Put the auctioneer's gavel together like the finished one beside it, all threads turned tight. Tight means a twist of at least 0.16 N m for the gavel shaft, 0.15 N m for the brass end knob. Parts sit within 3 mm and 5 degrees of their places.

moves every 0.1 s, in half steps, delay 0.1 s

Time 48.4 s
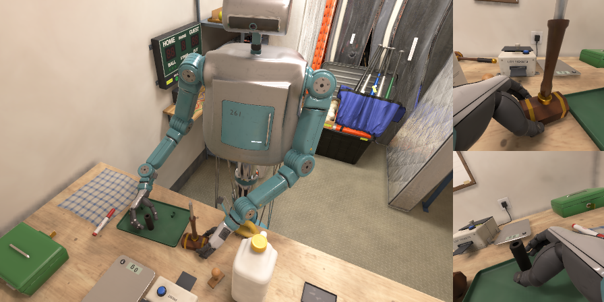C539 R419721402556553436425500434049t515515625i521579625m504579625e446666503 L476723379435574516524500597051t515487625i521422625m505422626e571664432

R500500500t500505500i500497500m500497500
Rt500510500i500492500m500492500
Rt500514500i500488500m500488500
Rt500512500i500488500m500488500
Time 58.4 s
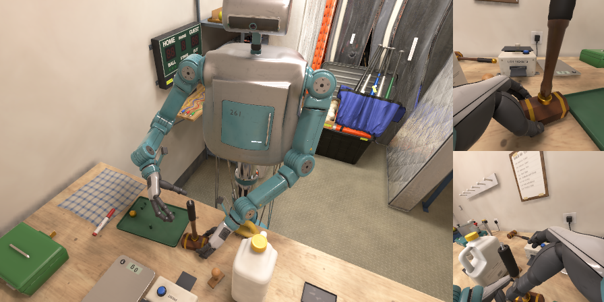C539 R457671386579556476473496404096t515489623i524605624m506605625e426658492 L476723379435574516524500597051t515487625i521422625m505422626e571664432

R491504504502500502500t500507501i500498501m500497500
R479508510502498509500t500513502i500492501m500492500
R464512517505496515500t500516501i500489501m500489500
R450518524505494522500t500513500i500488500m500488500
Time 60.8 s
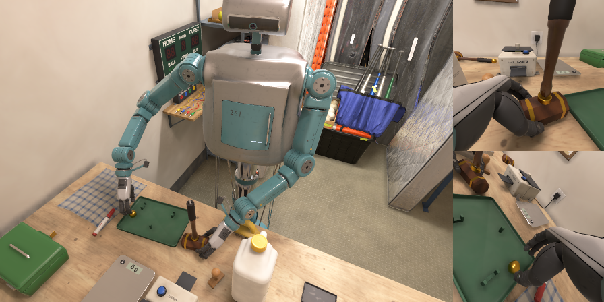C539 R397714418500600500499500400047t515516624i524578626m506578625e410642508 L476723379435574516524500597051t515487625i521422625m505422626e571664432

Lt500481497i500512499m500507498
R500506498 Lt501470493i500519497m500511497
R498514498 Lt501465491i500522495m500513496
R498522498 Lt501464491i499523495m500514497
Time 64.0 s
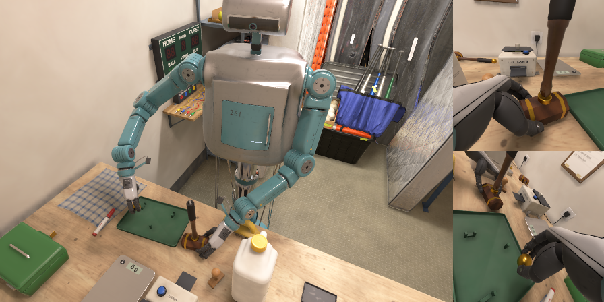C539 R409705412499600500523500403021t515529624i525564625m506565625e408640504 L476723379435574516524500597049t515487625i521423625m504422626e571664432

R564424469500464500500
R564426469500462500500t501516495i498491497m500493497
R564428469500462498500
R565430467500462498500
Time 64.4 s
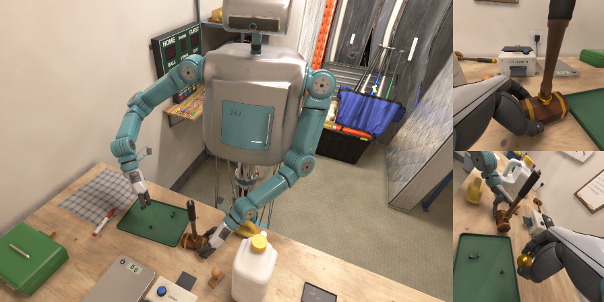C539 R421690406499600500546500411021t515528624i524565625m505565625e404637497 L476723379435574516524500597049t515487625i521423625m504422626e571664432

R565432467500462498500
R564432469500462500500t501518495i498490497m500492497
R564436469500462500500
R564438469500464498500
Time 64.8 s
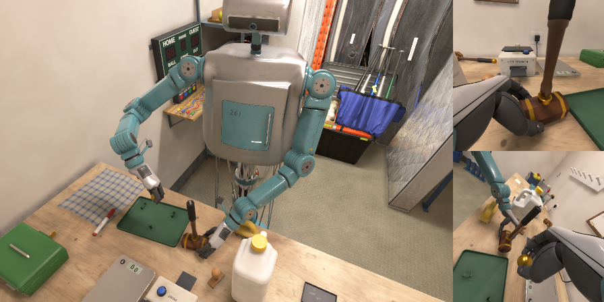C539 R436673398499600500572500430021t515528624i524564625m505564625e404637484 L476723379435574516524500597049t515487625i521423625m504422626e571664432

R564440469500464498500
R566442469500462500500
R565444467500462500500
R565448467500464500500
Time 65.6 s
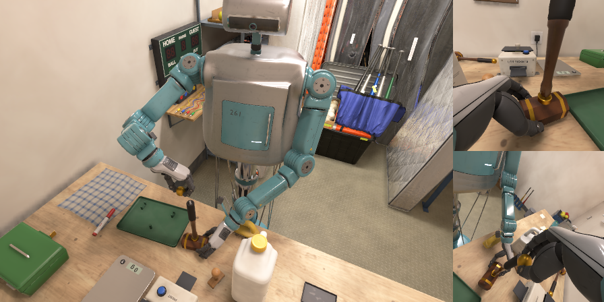C539 R464650384500600500598500479021t515528624i524564625m505564625e416631448 L476723379435574516524500597049t515487625i521423625m504422626e571664432

R530494486500484500500
R518504492498490500500
R507510495
R500510498
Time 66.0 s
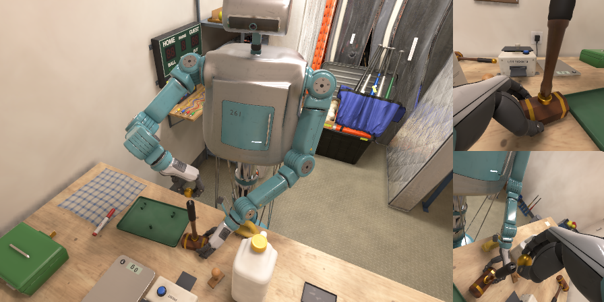C539 R470649381500600500600500490021t515528624i524564625m505564625e422629441 L476723379435574516524500597049t515487625i521423625m504422626e571664432

R498506500
hold
R500500500
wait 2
R500502500
R500506500
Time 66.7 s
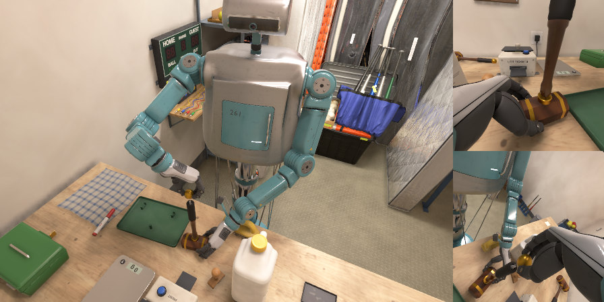C539 R470650381500600499599500490021t515528624i524564625m505564625e422630441 L476723379435574516524500597049t515487625i521423625m504422626e571664432

R498510500
R498514502
R500516502
R500518502
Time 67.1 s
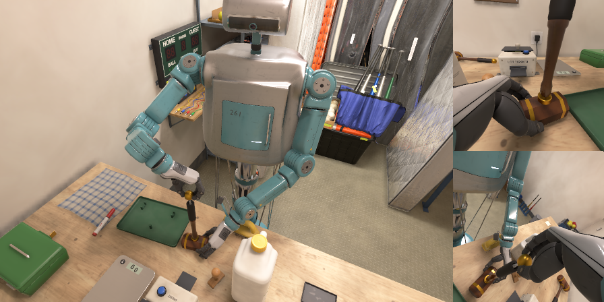C539 R469652381500600499599500490021t515528624i524564625m505564625e422631442 L476723379435574516524500597049t515487625i521423625m504422626e571664432

R500516500
R500514500
R500512500
R500510500
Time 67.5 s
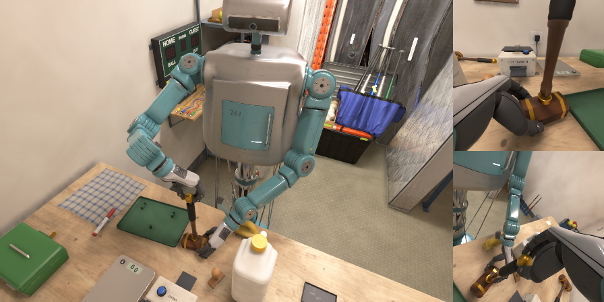C539 R469656382500600499599500490021t515528624i524564625m505564625e422632443 L476723379435574516524500597049t515487625i521423625m504422626e571664432

R500506500
R500504500
hold
hold
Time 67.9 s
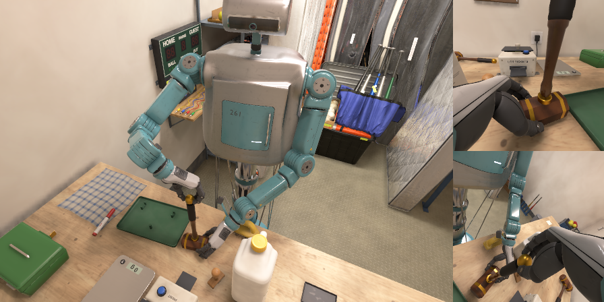C539 R469657382500600500599500490021t515528624i524564625m505564625e422633443 L476723379435574516524500597049t515487625i521423625m504422626e571664432

hold
R498504500
R500508500502506500500
R500506500502544500500
R500502500500584500500
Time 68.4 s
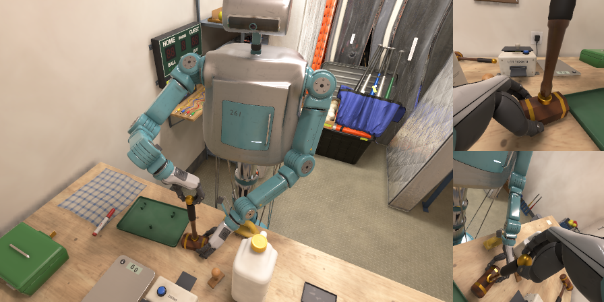C539 R469658382500600500599500488021t515529624i524564625m505564625e422633444 L476723379435574516524500597049t515487625i521423625m504422626e571664432

R500500502500602500500t502517495m501493497
R500500502500604500500e494534544
R500500500500604500500
R500500500500606500500
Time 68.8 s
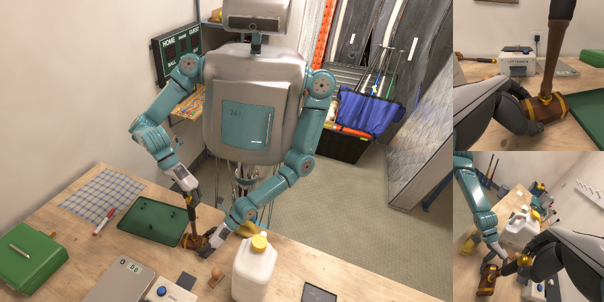C539 R469659382500600500569500428021t514528624i524564625m506565625e419640454 L476723379435574516524500597049t515487625i521423625m504422626e571664432

R500500498500606500500
R500500498500606500500
R500500498500606502500
R502498498500602502500
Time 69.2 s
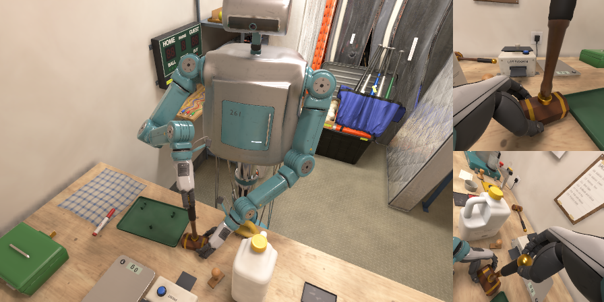C539 R470659382501600500497500400021t514528624i524564625m506565624e427646453 L476723379435574516524500597049t515487625i521423625m504422626e571664432

R507496497500578500500e522468446
R505498497500554500500e451400434
R496500499502544500500t504517495e437372433 L500506500
R492500500502542498500e463384443
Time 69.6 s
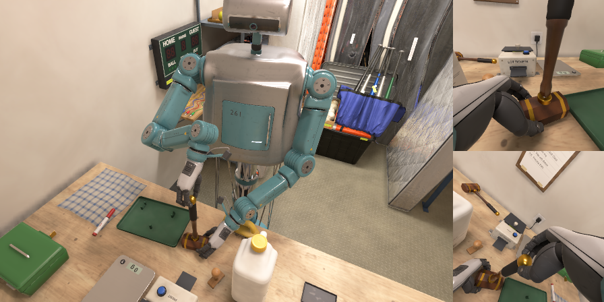C539 R471658382500600499442499418021t514528624i524564625m506565624e430639442 L476723379435574516524500597049t515487625i521423625m504422626e571664432

R498498500502542498500e488402452
R502500498502558498500e514394446
R500500498500582498500e540384439
R498498498500598500500e559398445
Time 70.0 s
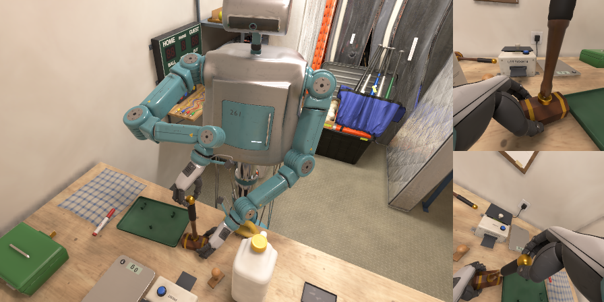C539 R470659382500600500417500444021t515528624i524564625m506565624e426615430 L476723379435574516524500597049t515487625i521423625m504422626e571664432

R500498498500604500500e567428457
R500498498500606500500e564450469
R500498500500606500500m500493498e559458476
R500498500500578500500t501508498i499495499m500496499e540466486
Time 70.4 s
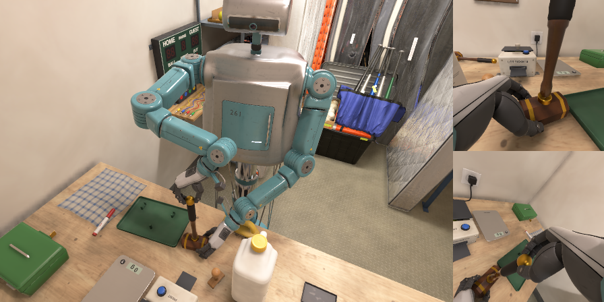C539 R469659381500600500401500516021t515528624i524564625m506565624e439598420 L476723379435574516524500597049t515487625i521423626m504422626e571664432

R502498500500536498500t500499500i500501500m500501500
R500498500
Rt500499500i500502500m500502500
Rt500498500i500502500m500502500
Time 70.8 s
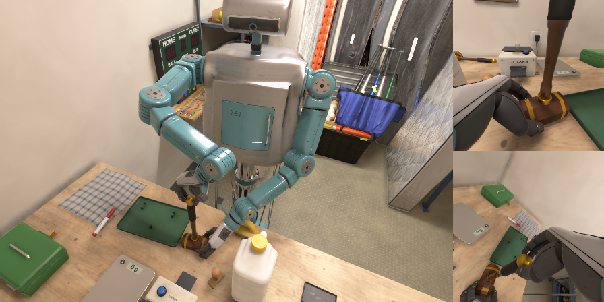C539 R470659381500600500413500550024t515527624i524566625m506566625e444594418 L476723379435574516524500597049t515487625i521423626m504422626e571664432

Rt500497500i500503500m500503500
hold
Rm500501500
R500502500500470500500i500501500e496480501
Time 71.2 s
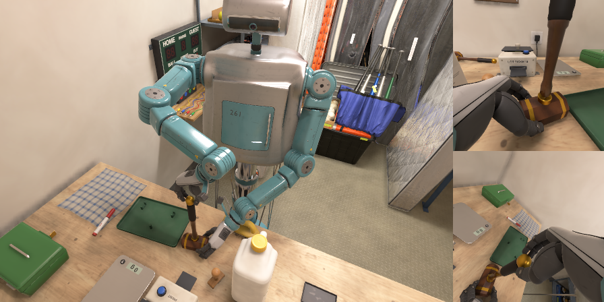C539 R470658381500600500413500550030t515524624i524569625m506569625e444594418 L476723379435574516524500597049t515487625i521423626m504422626e571664432

R500502500500426500500m500501500
R500498500500400500500
R500498502500392500500e453462520
R500500502500390500500
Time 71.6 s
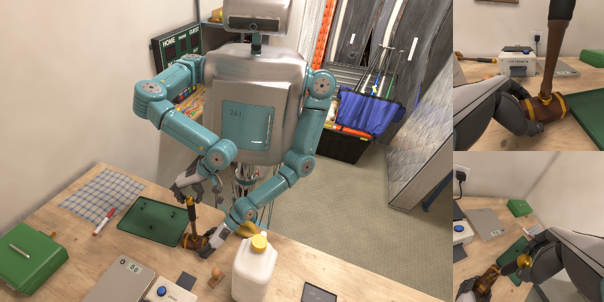C539 R470658381500600500400500506031t515523624i524570625m507570625e440589420 L476723379435574516524500597049t515487625i521423626m504422626e571664432

R500502502500390500500
R500502500500390500500e427472543
R498500500500390500500
R498498502502392500500e426482557
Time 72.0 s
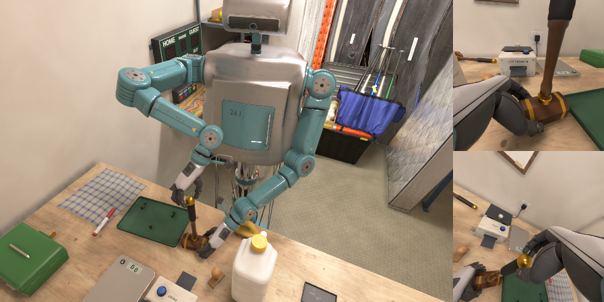C539 R470659382500600500428500430032t515523624i524570625m507570625e427582427 L476723379435574516524500597049t515487625i521423626m504422626e571664432

R498500502502392500500
R498500500500392498500e437488562
R498502500500394498500
R498500498500410498500e483468529
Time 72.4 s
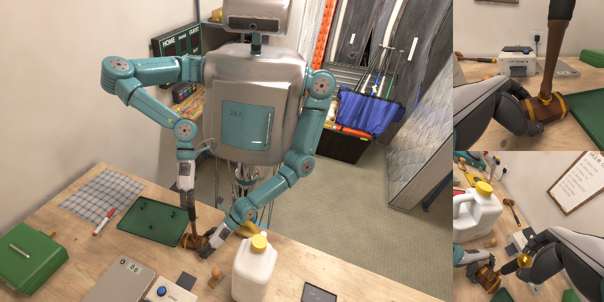C539 R469659382499600500502500400032t515523624i524570625m507570625e412579440 L476723379435574516524500597049t515487625i521423626m504422626e571664432

R499498496500438498500
R499498496500458498500
R500500498500464500500
R498500498500466500500
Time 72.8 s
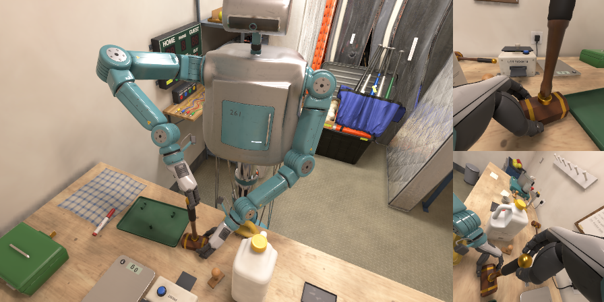C539 R469658382500600500549500413032t515523624i524570626m506571625e411572444 L476723379435574516524500597049t515487625i521423626m504422626e571664432

R499500496500466500500e500502498
R499500494500462500500
R498502500500450500500e459592511
R498500502500442500500
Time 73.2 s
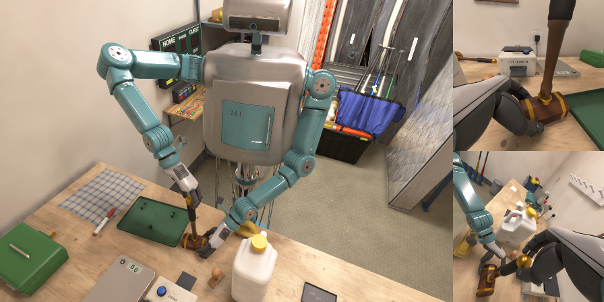C539 R469658381500600500569500428032t515523624i524570626m506571625e411573443 L476723379435574516524500597049t515487625i521423626m504422626e571664432

R498500500500438500500
R500500498500422500500
R500502498500402500500e539550453
R502502498500392500500
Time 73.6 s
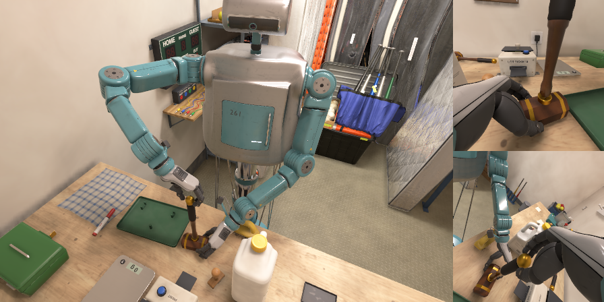C539 R469658381500600501596501473032t515523624i524570626m506571625e408590442 L476723379435574516524500597049t515487625i521423626m504422626e571664432

R502500498498390500500
R502500500500388500500e588514435
R502502500500388502500
R502500498500388502500e602498447
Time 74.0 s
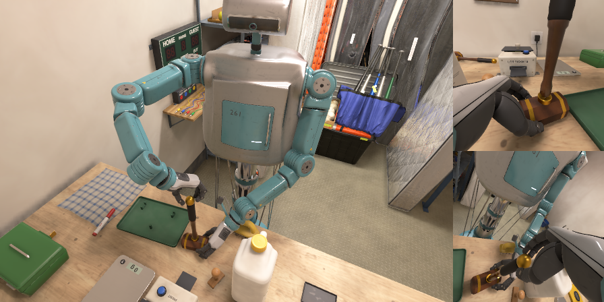C539 R469658381501600500586499551032t515523624i524570626m506571625e423596429 L476723379435574516524500597049t515487625i521423626m504422626e571664432

R500500500499388504500
R498500500497390503500 Lt503464491m500514496
R498500500497390503500e562488479
R498500498499420504500
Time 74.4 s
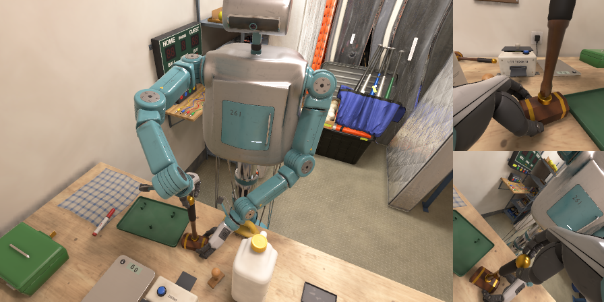C539 R470658382502600500521499598032t515523624i524570626m506571625e442597419 L476723379435574516524500597049t515487625i521423626m504422626e571664432

R498500498499466504500
hold
hold
hold
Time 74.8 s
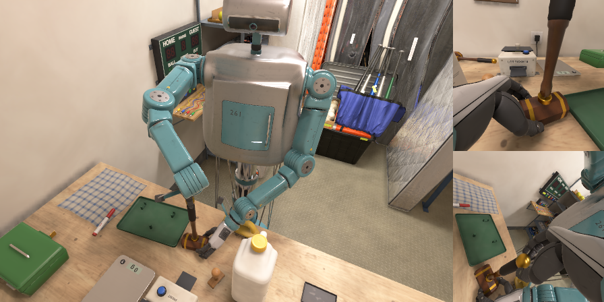C539 R470658382500600500485500599032t515523624i524570626m506571625e447595417 L476723379435574516524500597049t515487625i521423626m504423626e571664432

hold
Rt500504500i500496500m500497500
Rt500505500i500495500m500496500
Rm500496500
R500500500t500502500m500499500
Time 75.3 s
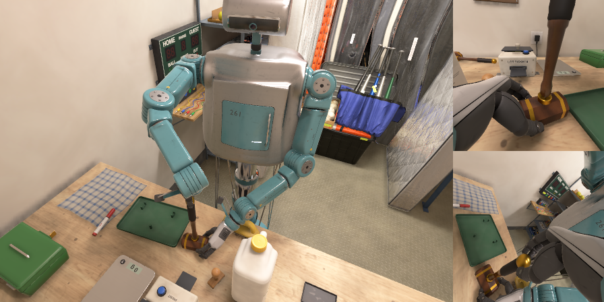C539 R470658382500600500486500599027t515526624i524567626m506568625e447595417 L476723379435574516524500597049t515487625i521423626m504423626e571664432

Rt501511497i499494498m500496498
Rt502519494i498490497m499493497
R500500500500512500500
R500500500500554500500i498489497m500494498
R498500498500592500500t502515496e456508515
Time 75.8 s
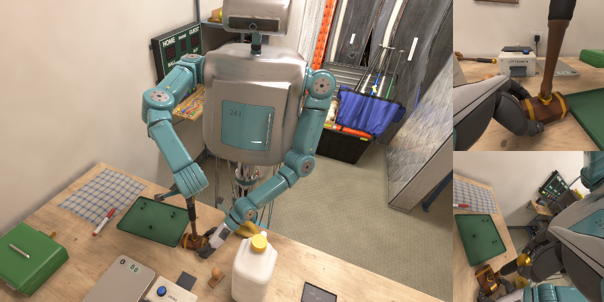C539 R470659382500600500489500599021t515529623i524566625m506565624e446595418 L476723379435574516524500597049t515487625i521423626m504423626e571664432

R497500497500608498500i499490497m500495499
R498500500500610500500t503514496e414498536
R498500500500610500500t503513497i499492498m500496499
R498500500500610500500t503511497m500497499e404492555
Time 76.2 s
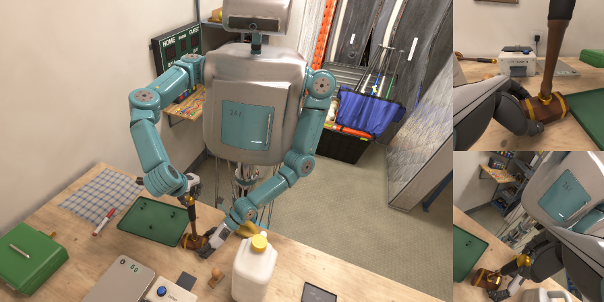C539 R470659381499600500560500580021t514529624i524565625m506564624e433597422 L476723379435574516524500597049t515487625i521423626m504423626e571664432

R498500500498610498500i498493498
R498500500498610498500t503509498e413480569
R498500502500612500500i499494498m500498499
R498500502500604500500e448456558
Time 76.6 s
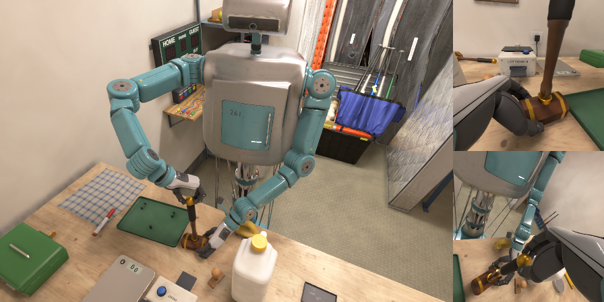C539 R469659381499600500598501521021t514529624i524565625m506564624e414594436 L476723379435574516524500597049t515487625i521423626m504423626e571664432

R500500502498584500500t502509498
R500500500498566500500
R500500500498560500500e504436509
R500500500500556500500t502510497i498493498m500497499
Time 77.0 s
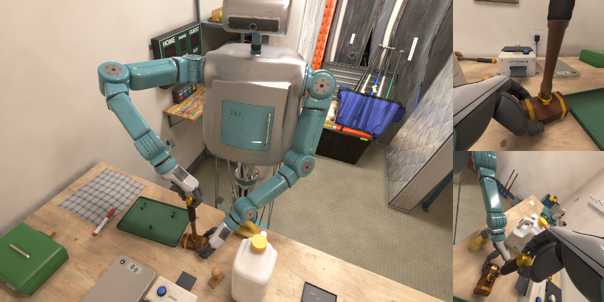C539 R469659381499600500585501448021t514529624i524566625m506565624e407584444 L476723379435574516524500597049t515487625i521423626m504423626e571664432

R500500502500550498500e517448498
R502500502502546498500e502488502 Lt501464490m500513496
R502500502500546500500t503511497i499492498m500496499e486524507
R498500500500548500500t503513497i499491498e482546506
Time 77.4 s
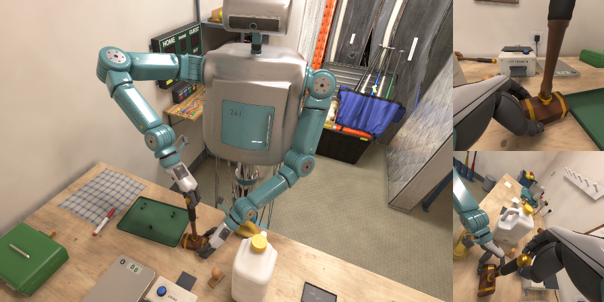C539 R469659382500600501560501420021t514529624i524566625m506565624e410574444 L476723379435574516524500597049t515487625i521423626m504423625e571664432

R498500498500564500500e483564502
R500500498500590500500t503511497i499492498m500497499
R500500500500606500500
R500500498498612500500
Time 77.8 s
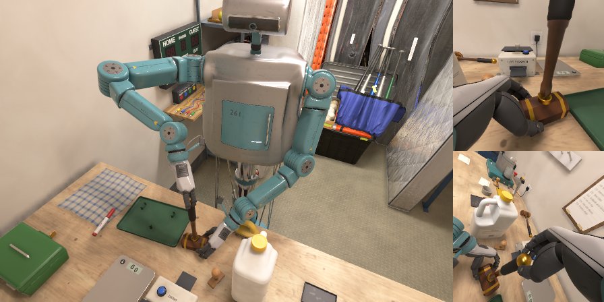C539 R469659382500600501515501401021t514529624i524566625m506565624e407586444 L476723379435574516524500597049t515487624i521423626m504422625e571664432

R500500498500612502500t503510497e570516432
R502500500502610502500t503510498i498493498e583506430
R502500500502610502500e585506439
R502500500500612500500e583504449
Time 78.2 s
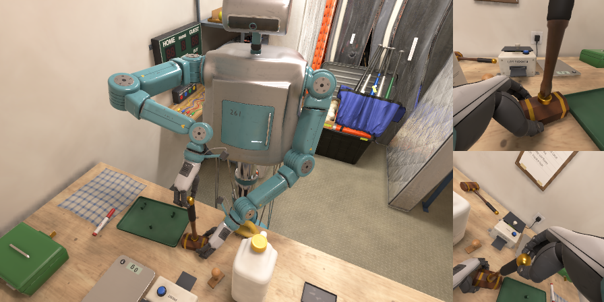C539 R469659382501600500437500422021t515529624i524566625m506565624e421590430 L476723379435574516524500597049t515487624i521423626m504422625e571664432

R502500502502612500500m500498499e585484457 Le498500500
R502500500502610502500t502509498e577490466
R502500498500610502500m500498500e567500474
R500500500500610500500t502508498i499494499e562492481 Le498496500
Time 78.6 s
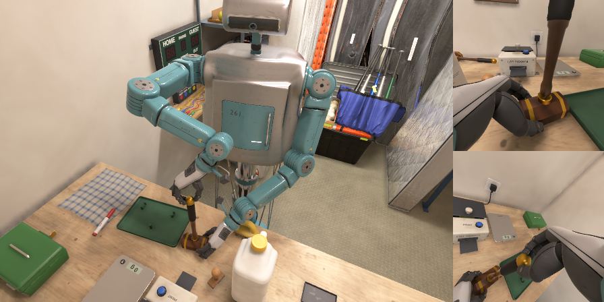C539 R469659382500600500400500494021t515528624i524566625m506564624e438589421 L476723379435574516524500597049t515487624i521423626m504422625e571664432

R500500500500582500500t501504499i500497499m500499499e546486488
R500500498500536500500t501500500i500501500m500500499
R500500498500508500500t500499500m500501500
Rt500498500i500502500m500502500
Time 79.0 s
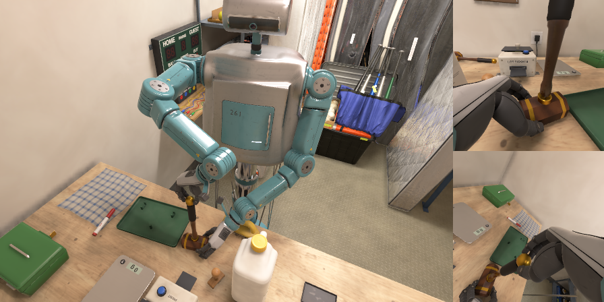C539 R470659382500600500413500549023t515528624i524566625m506565624e447587418 L476723379435574516524500597049t515487624i521423626m504422625e571664432

Rt500498500i500502500m500503500
Rt500497500i500503500m500503500
hold
Rm500502501
R498500500500470500500
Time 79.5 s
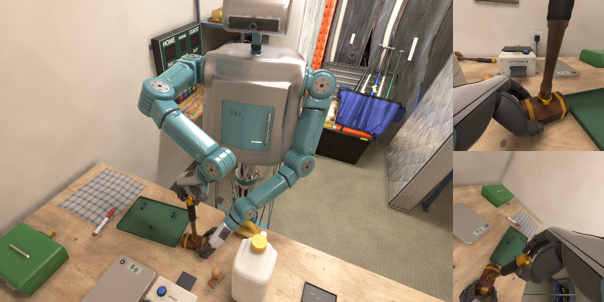C539 R470659382500600500413500550030t515524624i524570625m506568624e447587418 L476723379435574516524500597049t515487624i521423626m504422625e571664432

R498500500500426500500
R498500502500400500500m500501500e466460515
R500500502500392500500
R498500500500390500500
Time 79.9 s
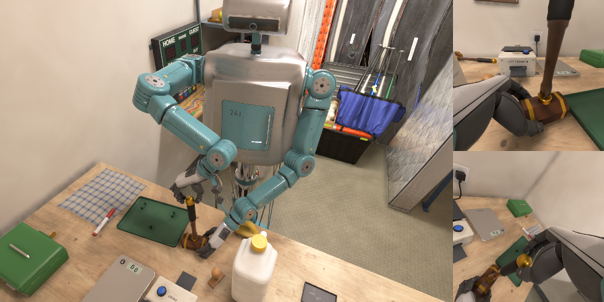C539 R469659382500600500400500506031t515524624i524570625m506570625e442583420 L476723379435574516524500597049t515487624i521423626m504422625e571664432

R498500500500390500500e435468535
R498500500500390500500
R500500500500390500500e428476548
R500500500500392498500
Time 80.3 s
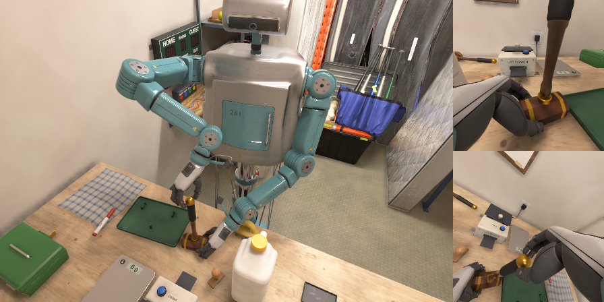C539 R469659382500600500428500430031t515524624i524570625m506570625e429576427 L476723379435574516524500597049t515487624i521423626m504422625e571664432

R498500500502392498500e417508562
R498500498500390500500
R497502497500390500500
R498500498500412498500e488468526
